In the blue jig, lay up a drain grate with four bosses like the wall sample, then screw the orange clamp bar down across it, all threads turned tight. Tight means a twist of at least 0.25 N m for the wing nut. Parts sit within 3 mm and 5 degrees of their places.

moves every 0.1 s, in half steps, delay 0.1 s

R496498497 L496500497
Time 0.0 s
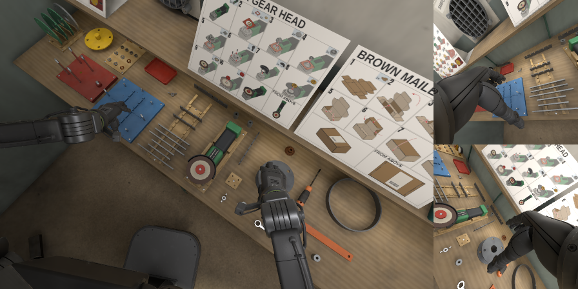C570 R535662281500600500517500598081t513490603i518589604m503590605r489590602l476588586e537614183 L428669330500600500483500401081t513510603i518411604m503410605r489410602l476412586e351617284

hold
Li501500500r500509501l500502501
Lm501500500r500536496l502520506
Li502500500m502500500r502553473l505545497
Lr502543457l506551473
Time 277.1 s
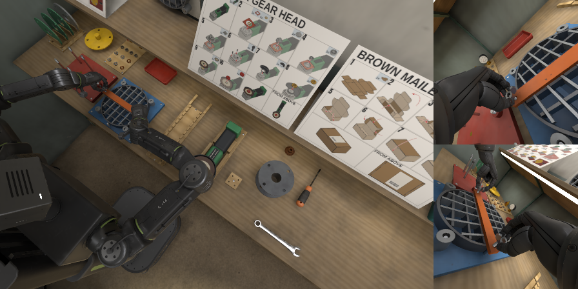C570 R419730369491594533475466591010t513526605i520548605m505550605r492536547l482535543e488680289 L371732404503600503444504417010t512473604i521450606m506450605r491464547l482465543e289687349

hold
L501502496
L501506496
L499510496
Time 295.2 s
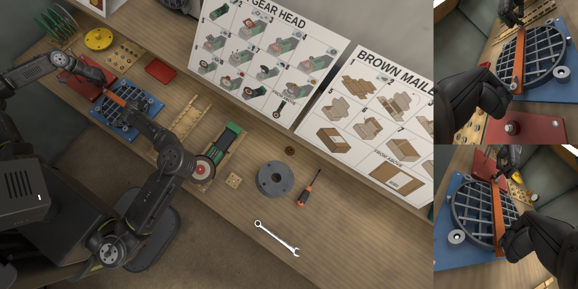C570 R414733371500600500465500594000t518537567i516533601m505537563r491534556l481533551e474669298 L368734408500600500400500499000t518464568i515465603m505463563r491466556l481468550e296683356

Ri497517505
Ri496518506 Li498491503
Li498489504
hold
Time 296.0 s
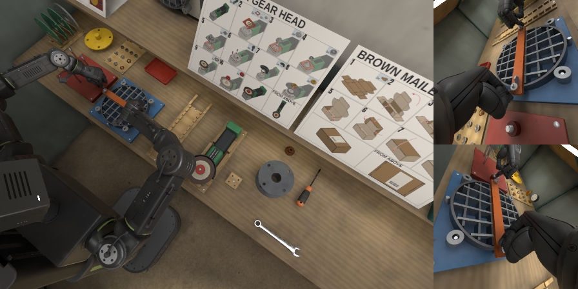C570 R414733372500600500465500594000t518537567i516533601m505537563r491534556l481533551e474669298 L368734408500600500400500499000t518463568i515466602m505463563r491466556l481468550e297683356

R513500519 Li497484505
Li497483505
Ri496517508 Li497482505
hold
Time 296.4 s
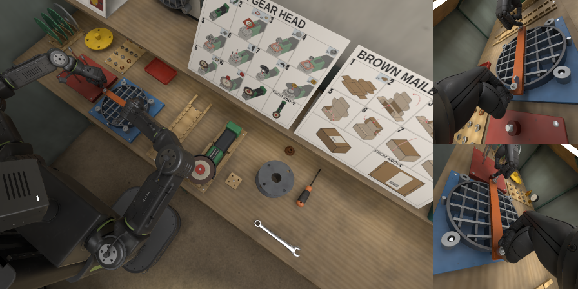C570 R414733373500600500465500594000t518537567i517530598m505537563r491534556l481533551e473670299 L368734408500600500400500499000t518463568i515464603m505463563r491466556l481468550e297683356

Ri497517508 Li497482505
Li496481505
R507502503 L504500499
R503500493i496518507 L497498493
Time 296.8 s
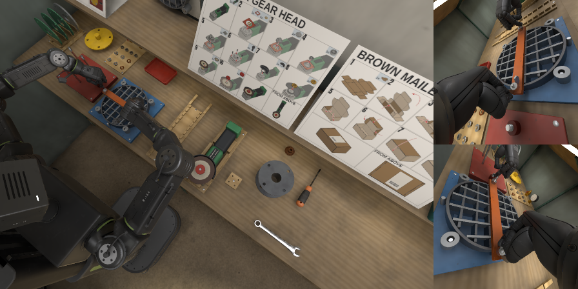C570 R414733373500600500465500594000t518537567i517529598m505537563r491534556l481533551e473670299 L368733408500600500400500499000t518463568i515463603m505463563r491466556l481468550e297683356

R498494487 L492490488i496480504
R497482485i496518507 L491478486i497481503
R497468485 L492464486
R498454489i497515505 L496454489i498487502
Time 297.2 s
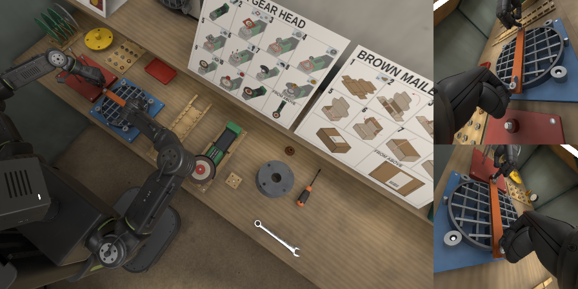C570 R414732372500600500465500594000t518537567i516535601m505537563r491534556l481533551e474669298 L366733408500600500400500499000t518463568i514455606m505463563r491466556l481468550e295684355

R500456492i498508503 L500456492i498490501
Ri500498500 L500470492i499496500
Ri501494499 Li502511498
R499494496i501495499 Li502512497
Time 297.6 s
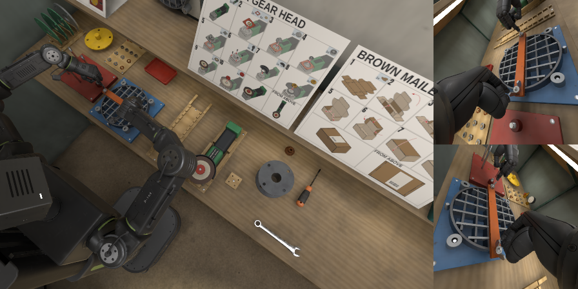C570 R414726371500600500465500594000t518537567i514546606m505537563r491534556l481533551e474666296 L366727407500600500400500499000t518463568i512446608m505463563r491466556l481468550e294683354

hold
Ri500498499 Li500504499
Ri500499500 Li500499500
R504508491i500499500
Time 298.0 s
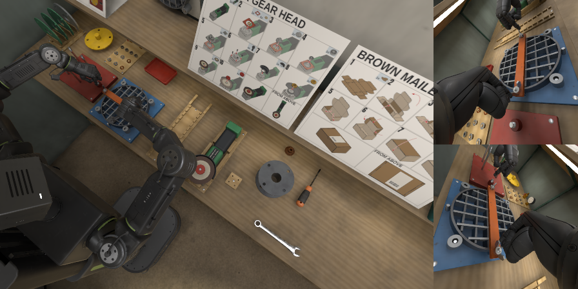C570 R414726371500600500465500594000t518537567i514541605m505537563r491534556l481533551e474666296 L366726406500600500400500499000t518463568i515461604m505463563r491466556l481468550e293683353

R510526482i500499500e509504496 Li500499500
R512542478i500499500e511510496
R510546482 Li500499500
R503536494 Li500499500
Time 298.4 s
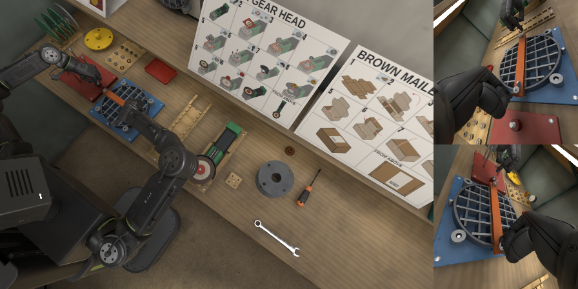C570 R415730369500600500465500594000t518537567i515540604m505537563r491534556l481533551e475666296 L366726406500600500400500499000t518463568i515462604m505463563r491466556l481468550e293683353

R495520507 L500498498i500499500
R490506518 Li500499500
R493500523
R498498520 Li500499500
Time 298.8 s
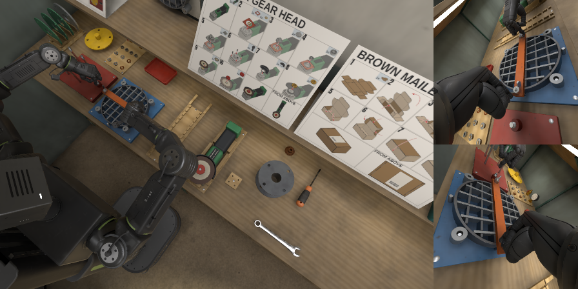C570 R414734370500600500465500594000t518537567i515539604m505537563r491534556l481533551e475668297 L366726406500600500400500499000t518463568i515462604m505463563r491466556l481468550e293683353

hold
Ri500502501
Li499500500
Ri499504502
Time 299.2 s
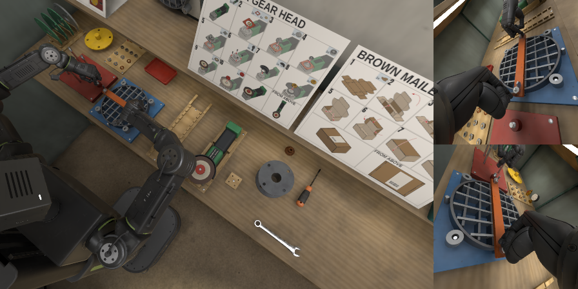C570 R414734372500600500465500594000t518537568i516534602m505537563r491534556l481533551e474669298 L366726406500600500400500499000t518463568i515463604m505463563r491466556l481468550e293683353

Ri499506502 Li500499501
Ri498507503 Li500498501
R505496507i498508503
R511496516
R512496521i498510503 Li500499500
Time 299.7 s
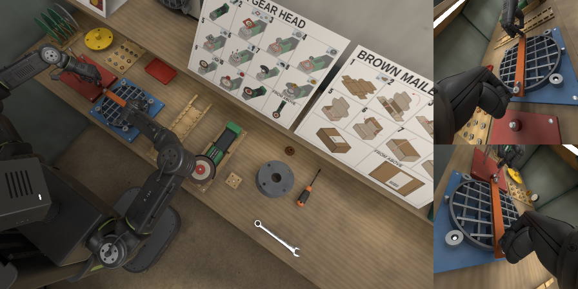C570 R414734372500600500465500594000t518536568i516533602m505537563r491534556l481533551e473669298 L366726406500600500400500499000t518463568i515460604m505463563r491466556l481468550e293683353

R513496519
Ri497514505
Ri497516505
Ri497517506 Li499500500
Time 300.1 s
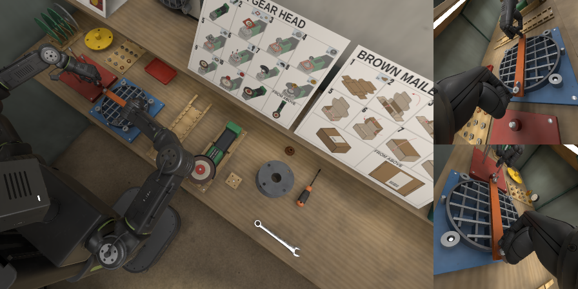C570 R414734374500600500465500594000t518535568i516531601m505537563r491534556l481533551e473671299 L365726406500600500400500499000t518463568i515462604m505463563r491466556l481468550e293683353

Ri496518506
Ri496520506 Li500499500
R509496504i496521507 Li500498501
R503494494i496522507 Li500499500
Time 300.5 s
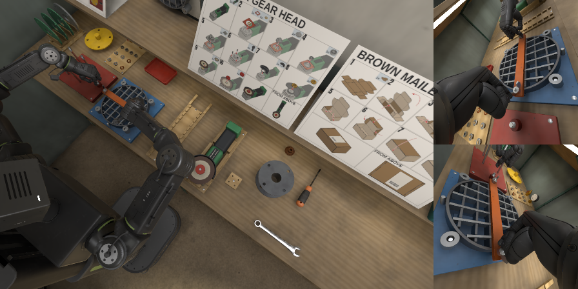C570 R414734374500600500465500594000t518536568i516531601m505537563r491534556l481533551e473671299 L365726406500600500400500499000t518463568i515462604m505463563r491466556l481468550e293683353

R500488488i496523506
R499476485i496522506 Li500499500
R498464487i496523506e500472490
R498454489i496522505 Li500499500
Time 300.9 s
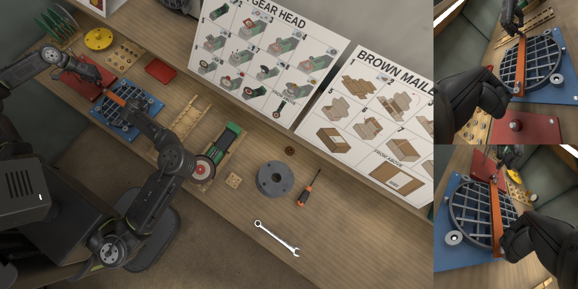C570 R414732372500600500465500594000t518537567i515540604m505537563r491534556l481533551e474669298 L366726406500600500400500499000t518463568i515462604m505463563r491466556l481468550e294683354

R499454494i497518503
R501470494i498510501
R501484494i501490498 Li500499500
Ri502484497
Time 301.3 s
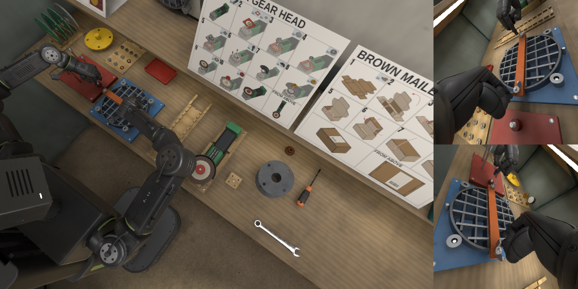C570 R414726371500600500465500594000t518537567i512558608m505537563r491534556l481533551e474665297 L366726406500600500400500499000t518463568i515463604m505463563r491466556l481468550e293683353

Ri502488498
Ri501494499 Li500499500
Ri501496499
R502484492 L498486498
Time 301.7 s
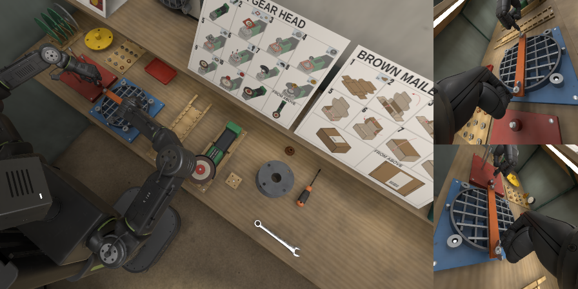C570 R414726371500600500465500594000t518537567i514544606m505537563r491534556l481533551e474665296 L366726406500600500400500499000t518463568i515463604m505463563r491466556l481468550e293683353

R503456482 L497466495500500498500
R506432456i500499500 L479446492500500490500
R509420422 L454436485500500480500
R512422405e539446434 L430436480501500472500
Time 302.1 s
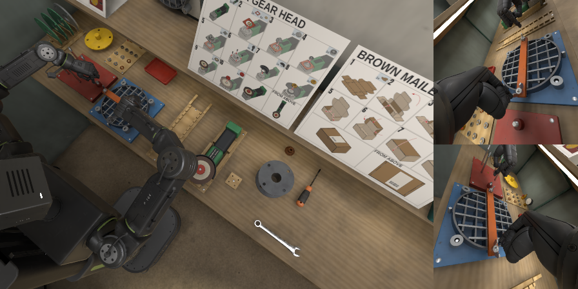C570 R415719368500600500465500594000t518537567i515541605m505537563r491534556l481533551e475662294 L364721406503600500400503499000t518463568i515463604m505463563r491466556l481468550e292683353

R513432403e537450434 L417440478501500465500
R509450424 L418446480501500465500
R507472452 L430456482499500471500
L449468488500500480500
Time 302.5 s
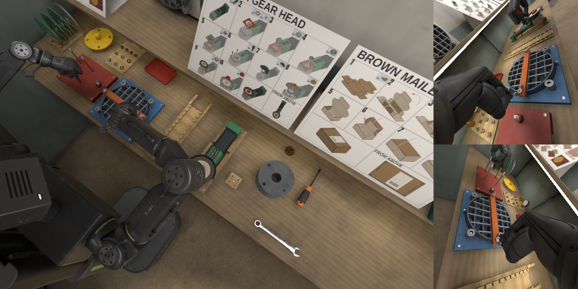C570 R416709354500600501465499594000t518537567i515540605m505537563r491534556l481533551e481654284 L352712403521598501402521499000t518463568i515463604m505463563r491466556l481468550e284689344

L471482492
L487490495499502494500
hold
hold
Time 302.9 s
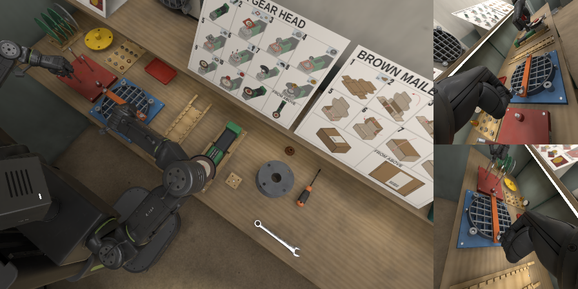C570 R417708353500600500465500594000t518537567i515540605m505537563r491534556l481533551e482653282 L347709402528596500404528499000t518463568i515463604m505463563r491466556l481468550e282692340

L501498496500500500500
hold
hold
hold
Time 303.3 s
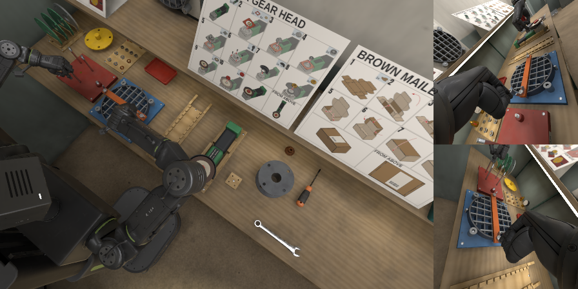C570 R417708353500600500465500594000t518537567i515540605m505537563r491534556l481533551e482653282 L347709402528596500404528499000t518463568i515463604m505463563r491466556l481468550e282692340

hold
hold
hold
hold
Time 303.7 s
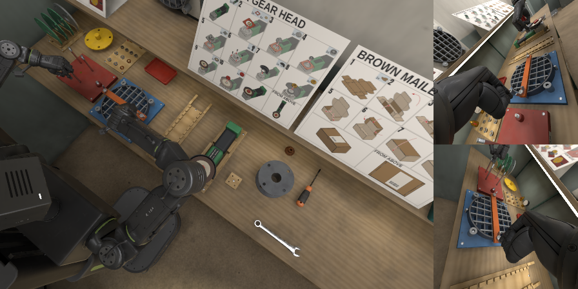C570 R417708353500600500465500594000t518537567i515540605m505537563r491534556l481533551e482653282 L347709402528596500404528499000t518463568i515463604m505463563r491466556l481468550e282692340

done
